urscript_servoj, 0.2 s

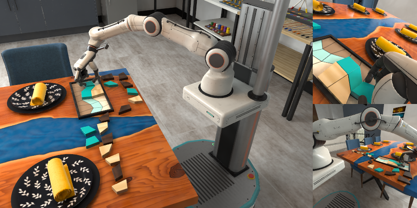R joints 62 69 45 -114 -84 123, 525 -553 24, -3 25 -97, 99 12 0, 23, tips 24 36 155, 24 96 157, 9 64 90, -14 60 80, -31 60 72. Torso joints 504. Base. Camera 897 762 798, -44 -69 -57, -84 54 0
servoj([1.0876, 1.2018, 0.7804, -1.9821, -1.4592, 2.1513])
rq_move(213)
set_thumb([0.024, 0.036, 0.155])
set_index([0.024, 0.096, 0.157])
set_middle([0.009, 0.064, 0.090])
set_ring([-0.014, 0.060, 0.080])
set_little([-0.031, 0.060, 0.072])
set_torso([0.504])
set_base([0.000, 0.000, 0.0000])

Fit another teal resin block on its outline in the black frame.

servoj([1.0872, 1.2066, 0.7821, -1.9831, -1.4521, 2.1440])
rq_move(241)
set_thumb([0.025, 0.044, 0.152])
set_index([0.025, 0.088, 0.154])
set_ring([-0.014, 0.061, 0.080])
set_little([-0.030, 0.059, 0.073])
set_base([0.000, 0.000, 0.0001])
